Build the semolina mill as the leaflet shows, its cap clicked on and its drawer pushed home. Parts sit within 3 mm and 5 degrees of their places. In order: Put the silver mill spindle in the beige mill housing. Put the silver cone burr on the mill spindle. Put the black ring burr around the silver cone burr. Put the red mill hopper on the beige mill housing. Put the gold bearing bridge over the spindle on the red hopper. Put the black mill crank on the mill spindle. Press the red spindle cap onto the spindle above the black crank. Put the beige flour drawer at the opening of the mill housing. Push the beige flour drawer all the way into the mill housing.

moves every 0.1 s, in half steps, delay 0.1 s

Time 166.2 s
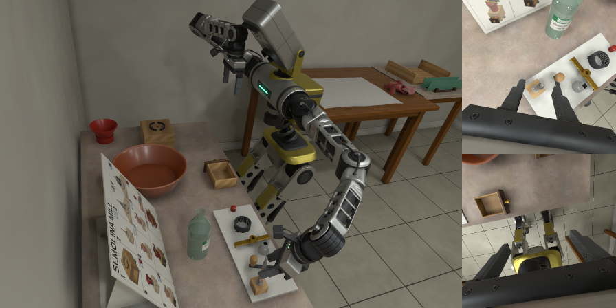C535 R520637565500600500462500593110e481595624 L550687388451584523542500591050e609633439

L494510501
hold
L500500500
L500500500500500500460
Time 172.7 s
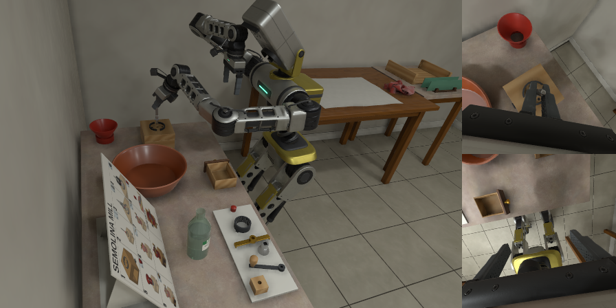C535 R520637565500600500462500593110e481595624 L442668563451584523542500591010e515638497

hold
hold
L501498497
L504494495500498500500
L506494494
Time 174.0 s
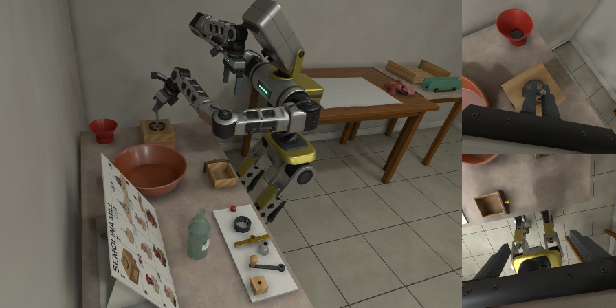C535 R520637565500600500462500593110e481595624 L443671562450584522541500591010e515640496

L502512499
L502510499
L500510500
L500512500
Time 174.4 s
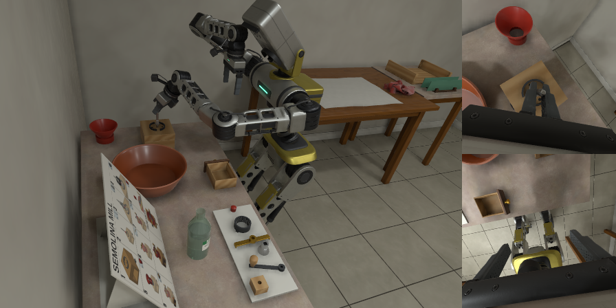C535 R520637565500600500462500593110e481595624 L443674562450584523541500591010e516642495

L500512500
L502510499
L502508499
hold
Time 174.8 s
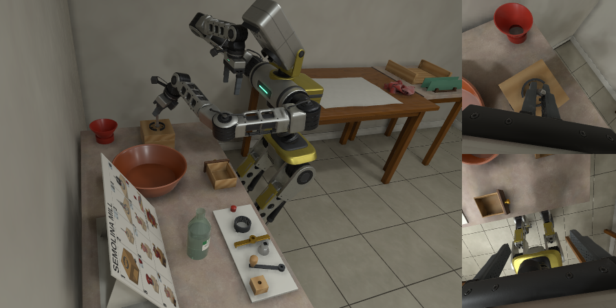C535 R520637565500600500462500593110e481595624 L443676562450584523541500591010e516643495

hold
hold
L499500498500500500517
hold
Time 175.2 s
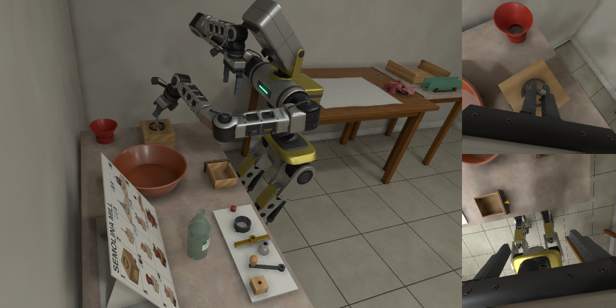C535 R520637565500600500462500593110e481595624 L443677562450584523541500591010e516643495

hold
hold
L504496500
L510486497
L516472492
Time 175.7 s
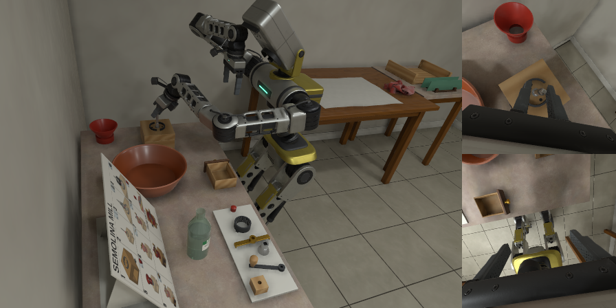C535 R520637565500600500462500593110e481595624 L443676562450584523541500591027e516643495

L523460491
L531456481500500500523
L539460467501500502500
L547470450502500503500
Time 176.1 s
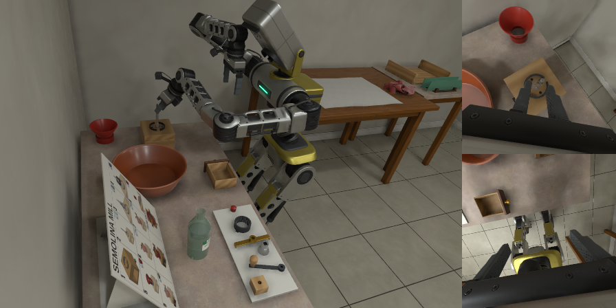C535 R520637565500600500462500593110e481595624 L448669560450583523541500591041e517640490

L557484432503500505500
L563496422
L567502417501500502500
L567506417501500502500
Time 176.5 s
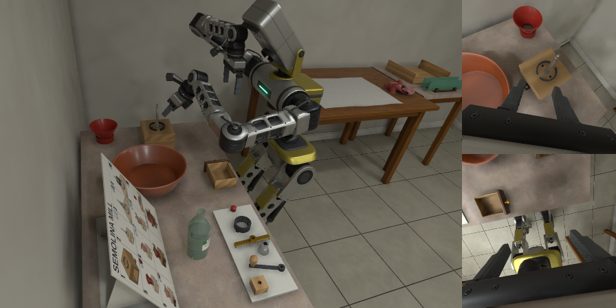C535 R520637565500600500462500593110e481595625 L460664546447581524541500591050e524642474

L566510416501500502500
L564512417501500502500
L564512417501500502500
L566514416
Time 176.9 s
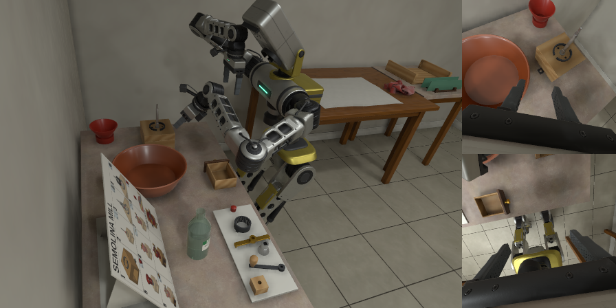C535 R520637565500600500462500593110e481595625 L474666528445580524541500591050e539645456

L566514416500500500500
L564514417501500502500
L564516417
L563516415
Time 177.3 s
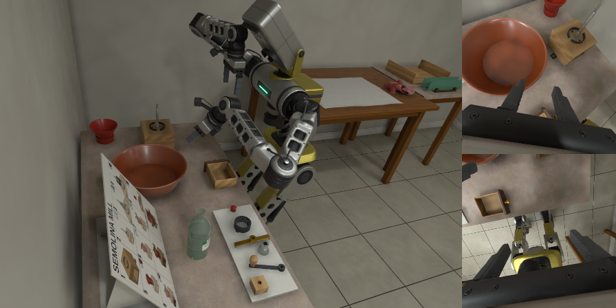C535 R520637565500600500462500593110e481595625 L489669510444579525541500591050e563646442

L561516416500500500500
L562516418501500502500
L564518417
L564518417
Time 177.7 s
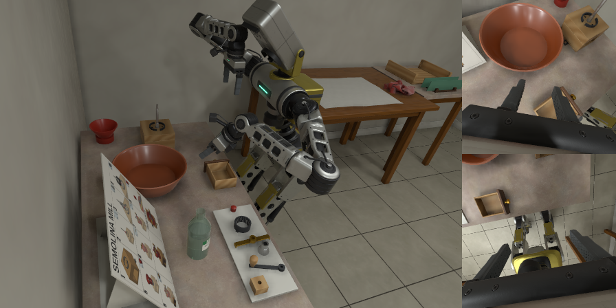C535 R520637565500600500462500593110e481595625 L502672492443578525541500591050e592641437

L564516417501500502500
L563516415
L563518415
L563520415501500502500e568454543
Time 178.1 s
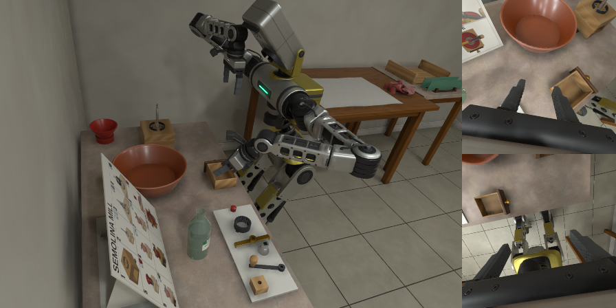C535 R520637565500600500462500593110e481595624 L517676474442577526541500591050e618626443

L563520415e559472539
L561520416
L562520418501502502500
L562522418
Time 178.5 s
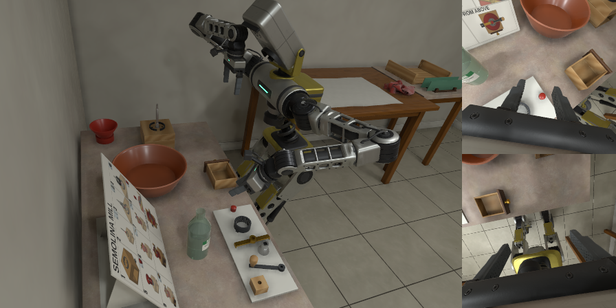C535 R520637565500600500462500593110e481594624 L530680455441576526540500592050e631618452

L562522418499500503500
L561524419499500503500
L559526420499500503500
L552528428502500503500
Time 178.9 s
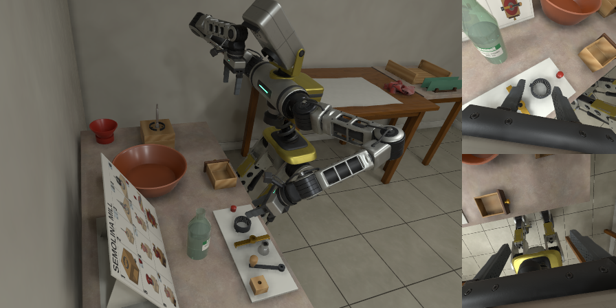C535 R520637565500600500462500593110e481594624 L544685437439575527540500592050e636619456

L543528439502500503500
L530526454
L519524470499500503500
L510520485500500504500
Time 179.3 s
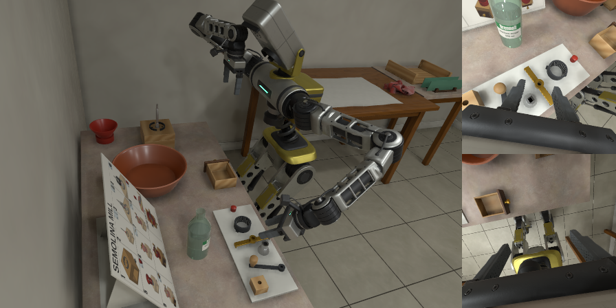C535 R520637565500600500462500593110e481594624 L554690424437573528540500592050e636622454

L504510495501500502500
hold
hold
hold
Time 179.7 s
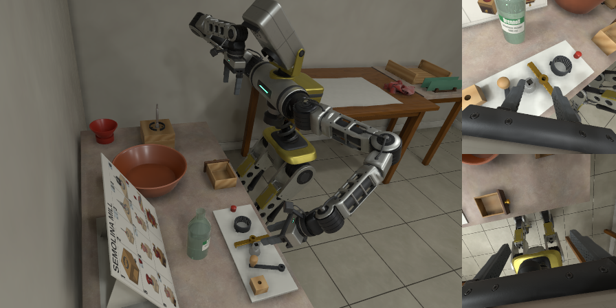C535 R520637565500600500462500593110e481594624 L555693422436572528540500591050e635623454

L496500500498516497500
L490502499496532493500
L486504499495536491500
L488502500495536491500
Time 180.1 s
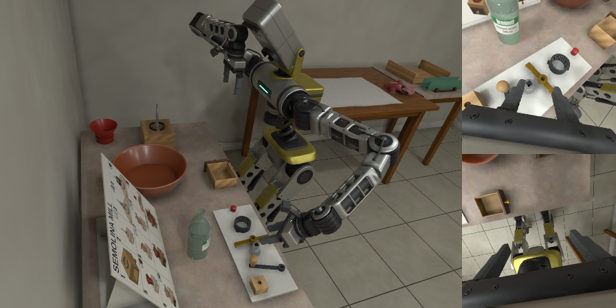C535 R520637565500600500462500593110e481594624 L554693422442574534551500586050e632624451

R500500500 L490500499496536493500
L490502499494538494500
L488502500491538494500
L490502499491536494500
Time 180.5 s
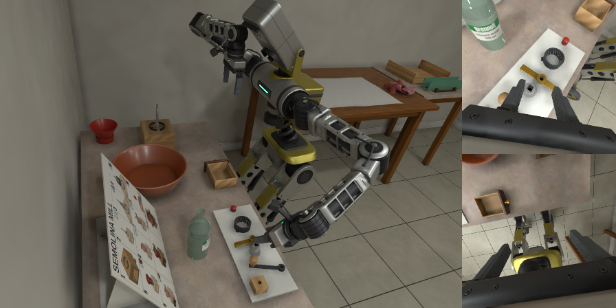C535 R520637565500600500462500593110e481594624 L551693422457578545573500569050e623627445

L492502498492536495500
L491506496492536495500
L491508496493532497500
L492514498495524496500
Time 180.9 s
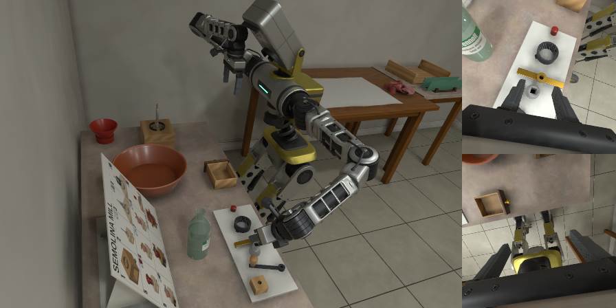C535 R520637565500600500462500593110e481594624 L549694421473582550589500546050e615630441

L495528499496514498500
L497540499
L500536500
L500526500
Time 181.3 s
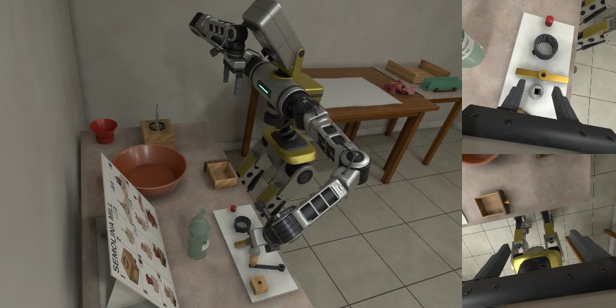C535 R520637565500600500462500593110e481594624 L548700421481584551594500535050e610633440

L500514500
hold
hold
L500500500500500500460
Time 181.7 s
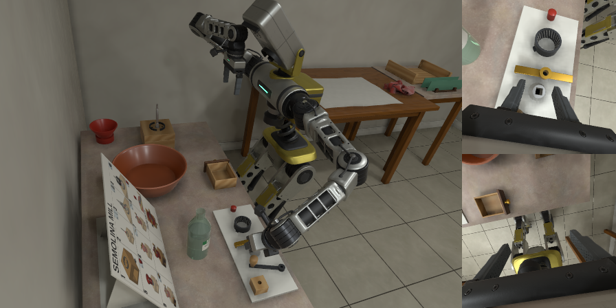C535 R520637565500600500462500593110e481594624 L548703421481584551593500535050e609634439

L500500500500500500460
L500500500500500500461
hold
hold
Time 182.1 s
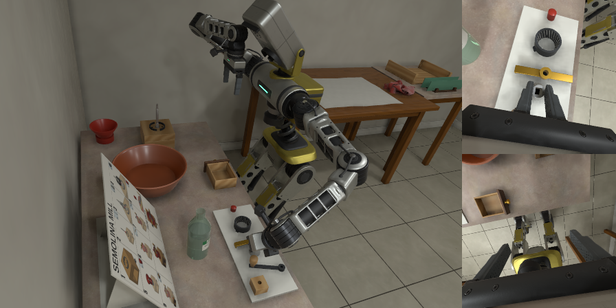C535 R520637565500600500462500593110e481594624 L548703421481584551593500535021e609634439

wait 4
L500484500
L499468503
L492448510503500501500
L485434521504500500500
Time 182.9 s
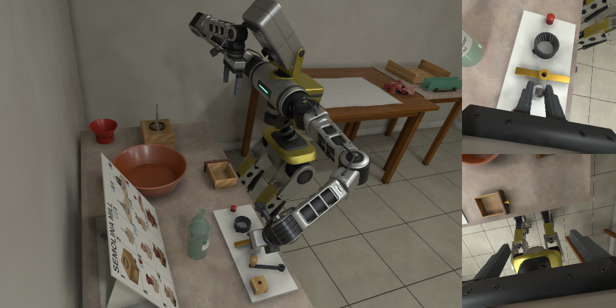C535 R520637565500600500462500593110e481594624 L548699421481584551593500536021e610633440

L472426538503500498500
L461424554503502498500
L450430568506502499500
L443440576
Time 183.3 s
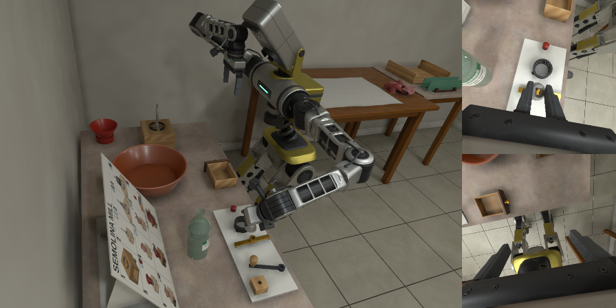C535 R520637565500600500462500593110e481594624 L541683431482583553594498535021e612631440

L439450581504500500500
L439456584
L437460585504502500500
L437464585
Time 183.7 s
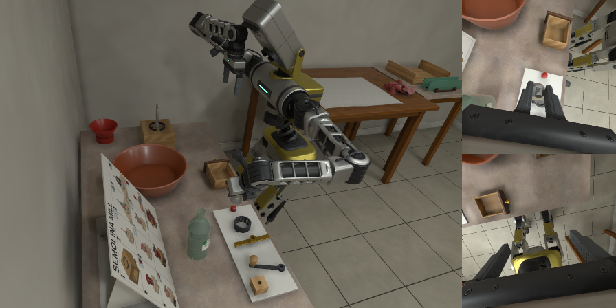C535 R520637565500600500462500593110e481594624 L528672448483582555594496535021e607632439

Re500502500 L437468585502500499500e447500490
L436472588502500499500e443496490
L436474588
L436478588504500500500
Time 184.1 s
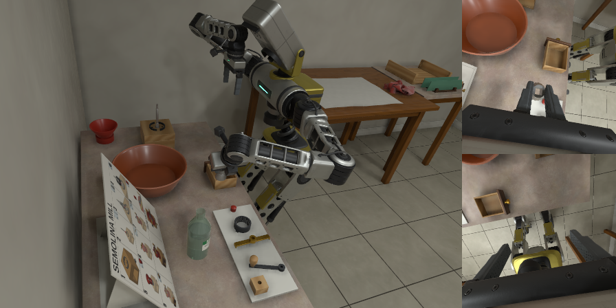C535 R520637565500600500462500593110e481595624 L514666467484581556594495534021e596632437

L434478587
L434478587
L435480589502500499500
L436482588e412490516
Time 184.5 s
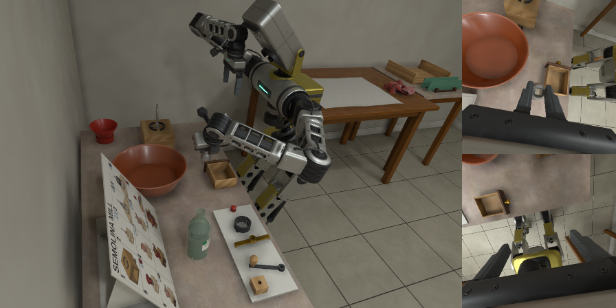C535 R520637565500600500462500593110e481595624 L500661487485580558594494534021e579632437

L435482586503500501500e414486524
L434482587e411490531
Re500500500 L435484589e412488537
L435484589503500501500e417484544
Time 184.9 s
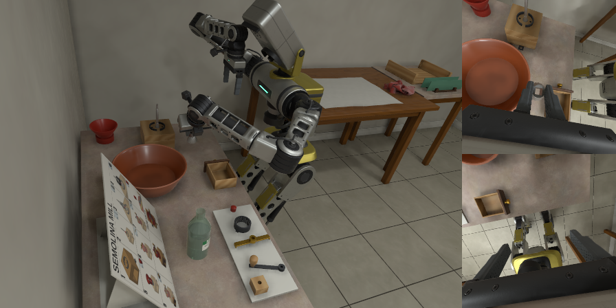C535 R520637564500600500462500593110e481594624 L485658506485580559594493533021e559630442

L434484587e416488551
Re501500502 L434486587e419488559
L435486589502500499500
L435488589502500499500
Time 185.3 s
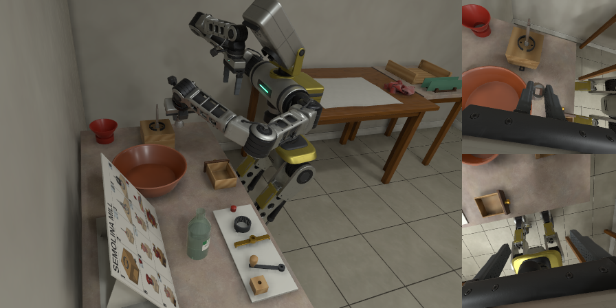C535 R520638565500600500462500593110e481594624 L471655525486579560594492533021e541627453

L434486587503500501500
L434490587503500501500
L434494587503500501500
L437496585503500501500
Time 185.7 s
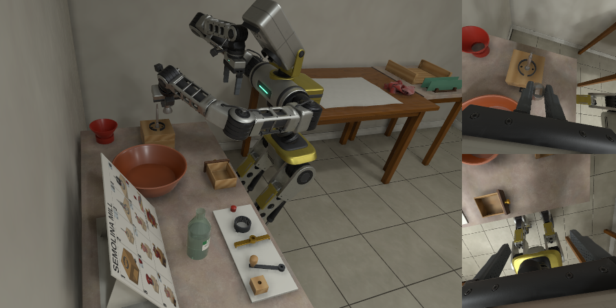C535 R520637564500600500462500593110e481595624 L457652545487578561594490532021e525625471

L444500574503500501500
L454504559503500501500
L467510539504500500500
L480514524
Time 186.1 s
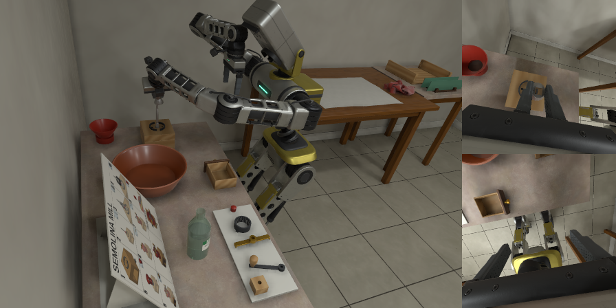C535 R520637565500600500462500593110e481595624 L446653560488577563594489531021e516624492

L489510509503500501500
hold
hold
hold
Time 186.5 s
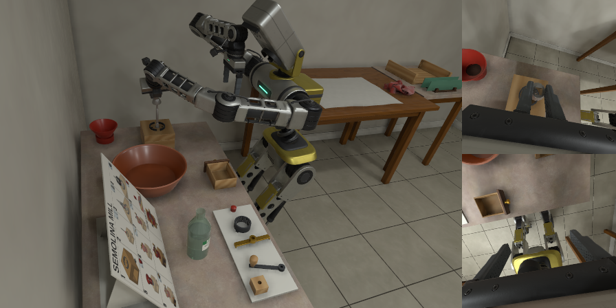C535 R520637565500600500462500593110e481595624 L444654562488576564594489531021e515625497

hold
L500504500503498498500
L500508500505498497500
L500510500505498497500
L500510500
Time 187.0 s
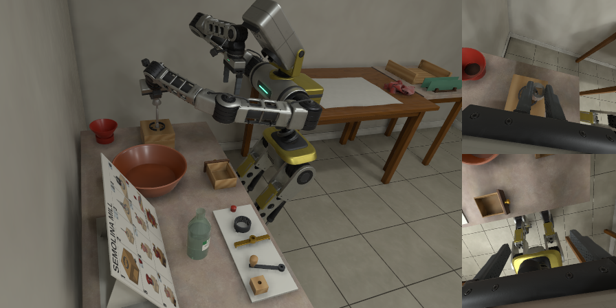C535 R520637565500600500462500593110e481595624 L444655562488575565594487532021e515626496

L500510500
L500512500
L499512498
L501510497
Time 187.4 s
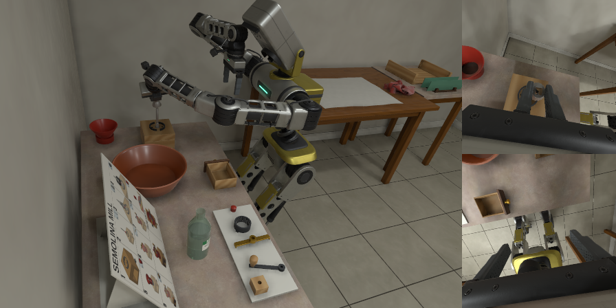C535 R520637565500600500462500593110e481595624 L444658562488574566594486532021e515628496

L501508497
L499508498
L498508497
L499508498
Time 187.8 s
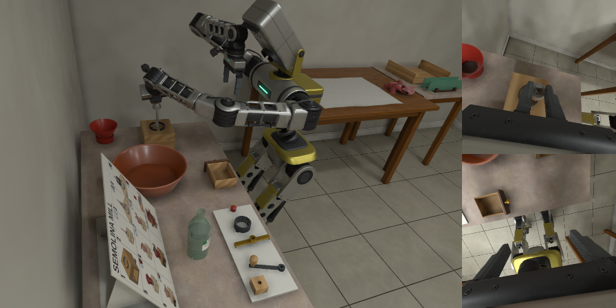C535 R520637565500600500462500593110e481595624 L443660562488574566594486532021e515629495

L500508500495500503500
L502508503490500506500
L503508505485500507500
L502508503485500507500
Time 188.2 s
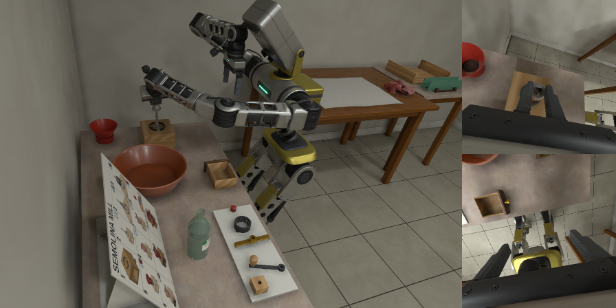C535 R520637565500600500462500593110e481595624 L443662562487576563594489533021e515629495

L502506503487500506500
hold
L501500502
hold
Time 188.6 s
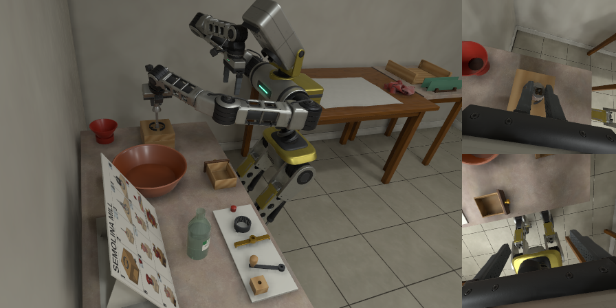C535 R520637565500600500462500593110e481595624 L444663562484581556594495534021e515627496

hold
L501510502498502501500
L501522502497502502500
L501538502495500503500
L501546502495500503500
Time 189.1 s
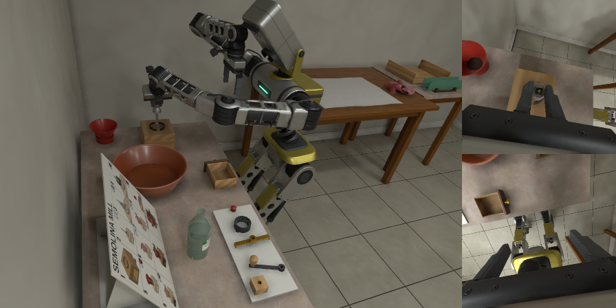C535 R520637565500600500462500593110e481595624 L444666563484582556594496533021e515628496

L501548502494502501500
L501544502494502501500
L501536502497500502500
L501528502
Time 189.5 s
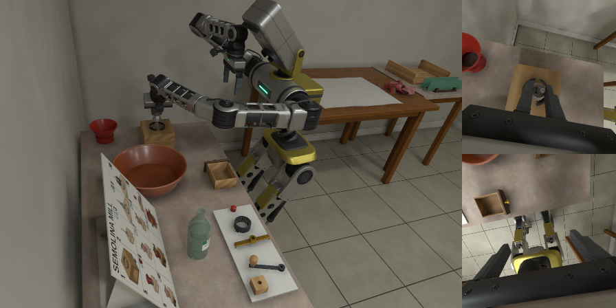C535 R520637565500600500462500593110e481595624 L444676563483584552595499532021e515632496

L500524500
L500522500
L500520500
L500516500
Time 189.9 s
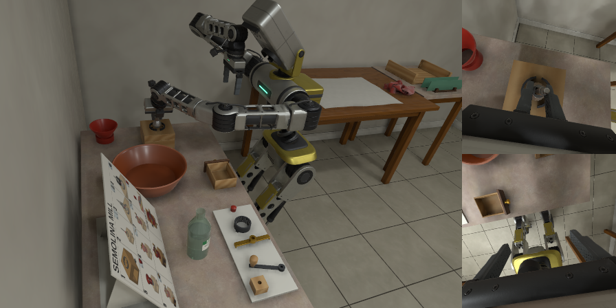C535 R520637565500600500462500593110e481595624 L444682563482584552595500532021e515635496

L500508500
hold
hold
L500504500500500500517
hold
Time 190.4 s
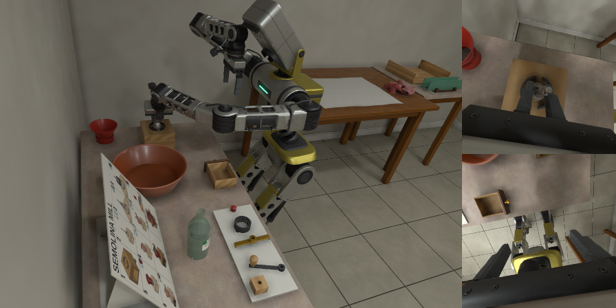C535 R520637565500600500462500593110e481595624 L444684563482584552595500532021e515636496

hold
hold
L501492495
L503482489
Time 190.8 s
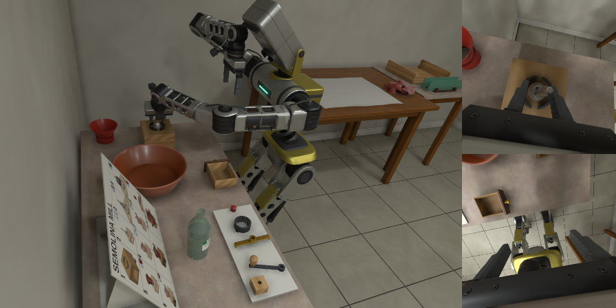C535 R520637565500600500462500593110e481595624 L444684563482584552595500532038e515636496

L506470482
L510458475
L518454464500502500540
L529458452503504501540
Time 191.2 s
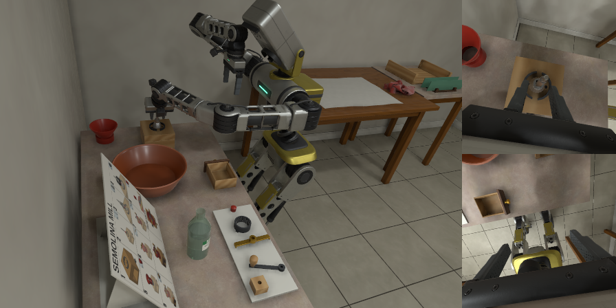C535 R520637565500600500462500593110e481595624 L446677559482584552595501532038e516633492

L544472438505504501540
L557486424507504500513e546496399
L566496416505504501500
L570502415504504500500
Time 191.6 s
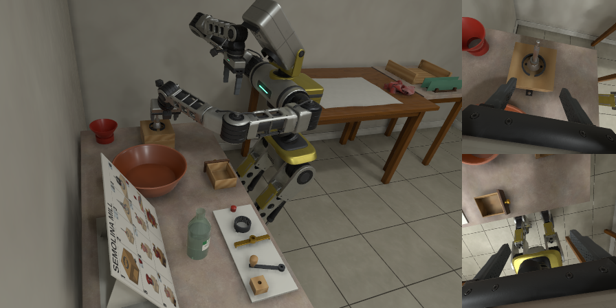C535 R520637565500600500462500593110e481595625 L456671544482581555595500530080e523631474

L570508415504504500500
L568510416
L568514416503502501500
L568514416503504501500
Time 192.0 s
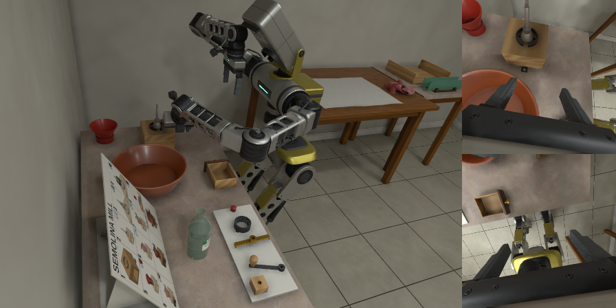C535 R520637565500600500462500593110e481594625 L471673526482580557596501528080e538633455

L570516415503504498500
L570516415
L570518415502502499500
L568518416503502501500
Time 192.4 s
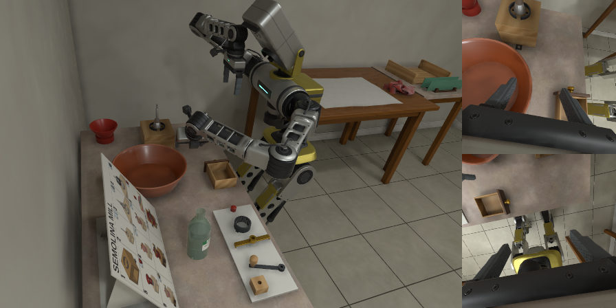C535 R520637565500600500462500593110e481594625 L487676508483579559596501527080e557636443

L568518416e592500474
L568520416502502499500e587496482
L570520418502504499500e584498489
L570520418e583496494
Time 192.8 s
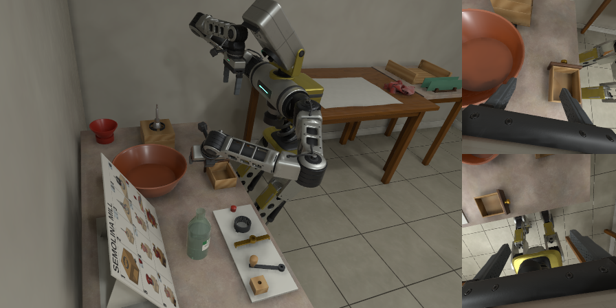C535 R520637565500600500462500593110e481594625 L502680489484578561597501525080e578637437

L567520417503502501500e579494499
L567520417504502500500e574488502
L570522418e565492507
L568522419503502501500e558492507
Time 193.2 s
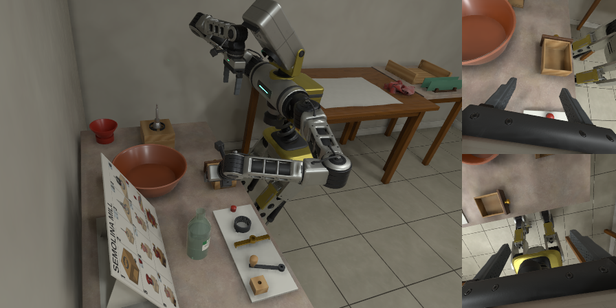C535 R520637565500600500462500593110e481595625 L517684472484576563597500524080e595635437

L569526421503504501500
L565528423503504501500
L561530430504504500500
L551530441504504500500
